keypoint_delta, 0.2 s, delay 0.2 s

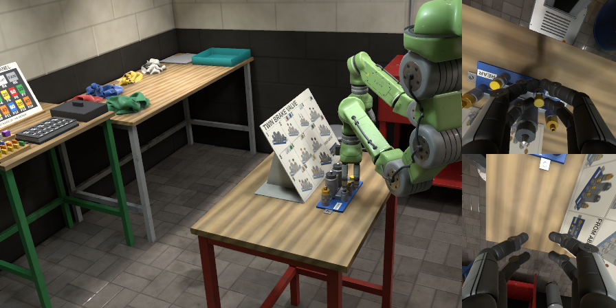R 420 754 1796, 0 100 0, -96 0 26, 32, tips 18 -24 146, 18 24 146, -18 24 147, -18 -24 146. L 323 810 1486, 0 100 0, -22 0 -98, 0, tips 18 9 144, 18 -7 143, -18 -14 146, -18 15 146. Base. Camera 882, -4 41 91, 100 9 0

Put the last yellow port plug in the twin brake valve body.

R500500500504500499496500501t500500500i500500500m500500500r500500500 L498511501t500498499i500503499m500513495r500487495 B500500500
